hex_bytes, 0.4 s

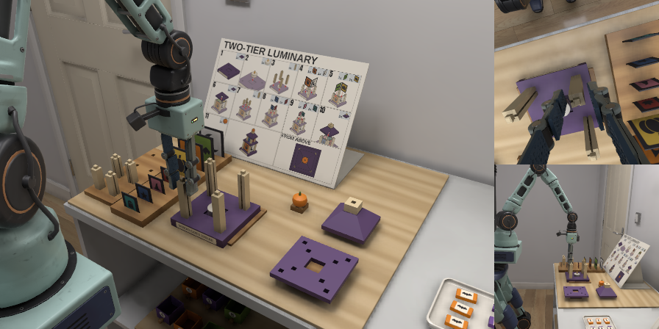R -147 529 797, 0 100 0, -83 0 56, 34. Base. Camera 1447, -1 53 85, 100 3 0

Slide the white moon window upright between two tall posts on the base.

7F180D62A7FC7FB8AAC04800800800
